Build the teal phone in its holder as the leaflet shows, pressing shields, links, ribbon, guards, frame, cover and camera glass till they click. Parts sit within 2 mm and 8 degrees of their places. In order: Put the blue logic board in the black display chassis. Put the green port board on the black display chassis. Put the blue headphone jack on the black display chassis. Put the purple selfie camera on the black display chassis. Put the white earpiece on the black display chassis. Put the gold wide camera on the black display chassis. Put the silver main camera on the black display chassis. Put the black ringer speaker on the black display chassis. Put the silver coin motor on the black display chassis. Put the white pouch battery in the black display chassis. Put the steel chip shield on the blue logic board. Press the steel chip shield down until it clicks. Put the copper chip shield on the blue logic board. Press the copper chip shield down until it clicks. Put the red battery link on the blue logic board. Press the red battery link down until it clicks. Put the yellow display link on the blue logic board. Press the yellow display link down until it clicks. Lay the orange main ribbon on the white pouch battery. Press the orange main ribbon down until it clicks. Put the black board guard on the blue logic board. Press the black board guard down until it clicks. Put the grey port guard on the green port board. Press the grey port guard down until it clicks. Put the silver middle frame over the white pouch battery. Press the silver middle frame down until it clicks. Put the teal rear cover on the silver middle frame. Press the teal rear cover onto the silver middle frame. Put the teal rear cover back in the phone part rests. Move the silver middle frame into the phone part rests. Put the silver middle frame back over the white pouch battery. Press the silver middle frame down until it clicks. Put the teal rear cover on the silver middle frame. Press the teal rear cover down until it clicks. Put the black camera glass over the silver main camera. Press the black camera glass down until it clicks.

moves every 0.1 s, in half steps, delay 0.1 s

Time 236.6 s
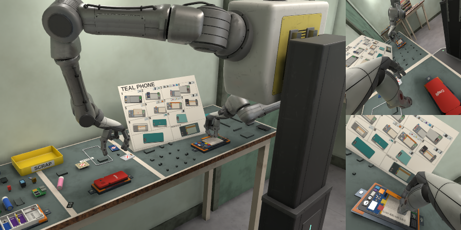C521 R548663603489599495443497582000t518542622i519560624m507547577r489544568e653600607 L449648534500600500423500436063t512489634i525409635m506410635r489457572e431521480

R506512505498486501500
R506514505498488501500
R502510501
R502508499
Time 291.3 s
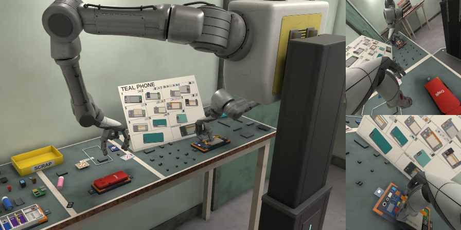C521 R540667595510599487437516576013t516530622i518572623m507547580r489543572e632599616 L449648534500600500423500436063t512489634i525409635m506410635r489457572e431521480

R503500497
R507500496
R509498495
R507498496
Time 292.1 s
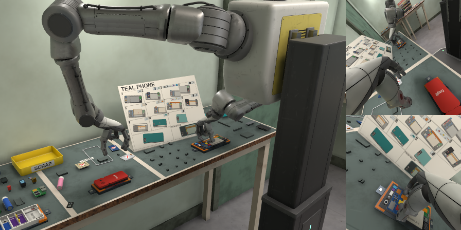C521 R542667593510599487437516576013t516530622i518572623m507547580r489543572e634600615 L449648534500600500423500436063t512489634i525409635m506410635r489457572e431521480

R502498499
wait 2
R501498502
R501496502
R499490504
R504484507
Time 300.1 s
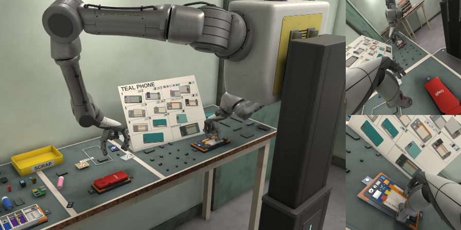C521 R551667600508599489437514577013t516530622i518570621m507547580r489543572e644595617 L449648534500600500423500436063t512489634i525409635m506410635r489457572e431521481

hold
hold
R511524495
R510512497e492496507
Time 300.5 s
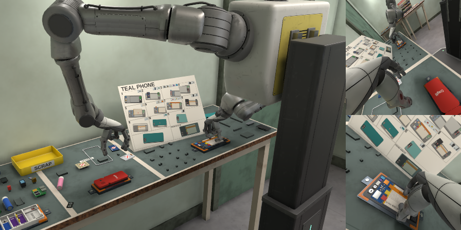C521 R551668600508599489437513577012t516530622i518569620m507547580r489543572e645595617 L449648534500600500423500436063t512489634i525409635m506410635r489457572e431521481

R508506500
R506502500
R506502500
R506500500
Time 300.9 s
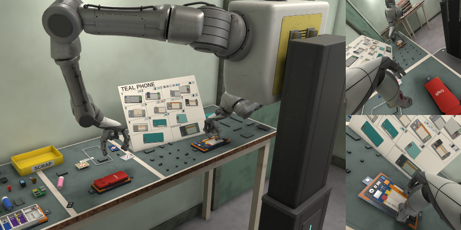C521 R551666600509599488437515576015t516530622i517574625m507547580r489543572e644594618 L449648534500600500423500436063t512489634i525409635m506410635r489457572e431521481

R505496503i497513504
R499494502i498510502
R472494490i499505501
R448496474i500500499
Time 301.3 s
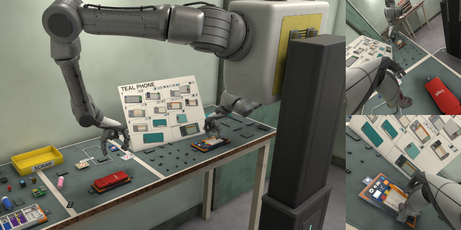C521 R551664600510599488438516576020t516530622i515584628m507547580r489543572e642595618 L449648534500600500423500436063t512489634i525409635m506410635r489457572e431521480

R445500471i501491497e437526492
R458506477i502488496e450518494
R479508486i502490497
R496510493
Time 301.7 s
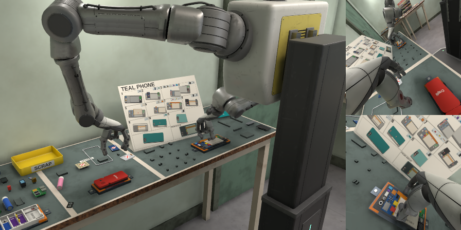C521 R540665595511599487438517576015t516530622i517575625m507547580r489543572e632599617 L448648534500600500423500436063t512489634i525409635m506410635r489457572e431521480

R504508499
R506506498
R505506496
R506504494
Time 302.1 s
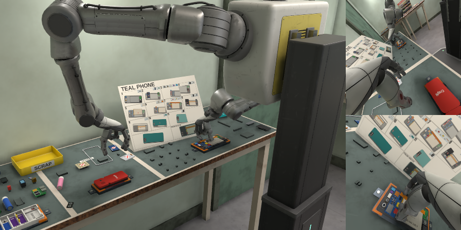C521 R540666595511599487438517576013t516530622i518571623m507547580r489543572e632600616 L449648534500600500423500436063t512489634i525409635m506410635r489457572e431521480

R508504493
R508504493
R507502496i499501501
R507502496
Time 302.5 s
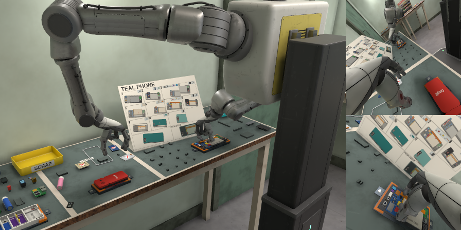C521 R541666594510599487438516576013t516530622i518571623m507547580r489543572e633600616 L449648534500600500423500436063t512489634i525409635m506410635r489457572e431521480

hold
Ri499502501
hold
hold
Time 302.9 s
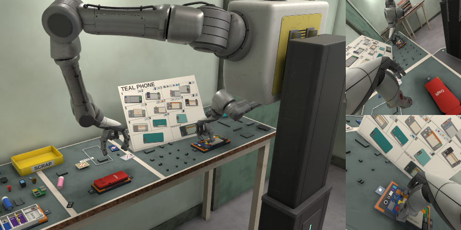C521 R541666593511599487438516576013t516530622i518571623m507547580r489543572e633600615 L449648534500600500423500436063t512489634i525409635m506410635r489457572e431521480

hold
Ri499502502
hold
Ri499503502
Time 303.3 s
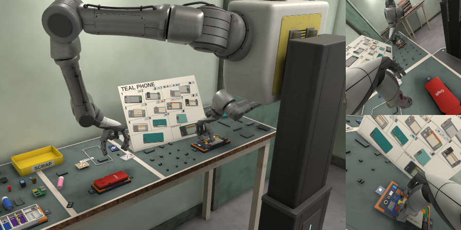C521 R541666593511599487438516576013t516530622i518571623m507547580r489543572e633600615 L449648534500600500423500436063t512489634i525409635m506410635r489457572e431521480

hold
hold
hold
hold
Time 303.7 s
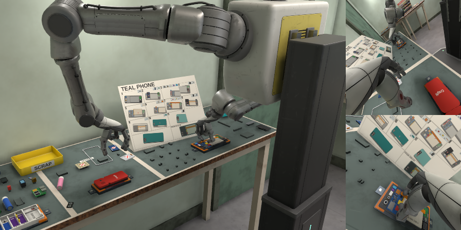C521 R541666593510599487438516576013t516530622i518571623m507547580r489543572e633600616 L449648534500600500423500436063t512489634i525409635m506410635r489457572e431521480

Ri499504502
hold
hold
hold
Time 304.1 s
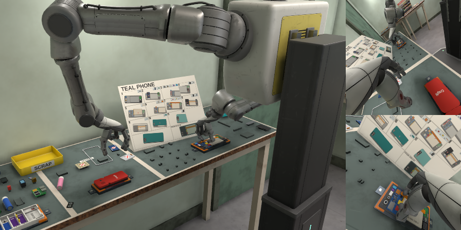C521 R541666593510599487437516576013t516530622i518571623m507547580r489543572e633600616 L449648534500600500423500436063t512489634i525409635m506410635r489457572e431521480

hold
Ri499504502
hold
Ri499505502
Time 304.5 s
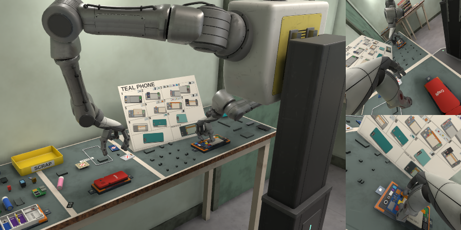C521 R541666593510599487437516576013t516530622i518571623m507547580r489543572e633600616 L449648534500600500423500436063t512489634i525409635m506410635r489457572e431521480

hold
hold
hold
hold
